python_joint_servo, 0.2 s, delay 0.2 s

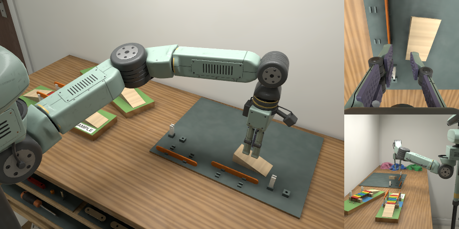R joints 12 105 89 68 75 96 11, 643 -455 114, -1 0 -100, 100 -5 -1, 28. Torso joints 618. Base. Camera -32 -551 693, 71 38 -60, 49 -87 2
arm.servo_j([0.212, 1.841, 1.561, 1.195, 1.316, 1.681, 0.193])
arm.gripper.move(0.028)
torso.move(0.618)
base.move(0.000, 0.000, 0.000)

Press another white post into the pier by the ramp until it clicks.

arm.servo_j([0.427, 1.804, 1.612, 0.985, 1.354, 1.666, 0.188])
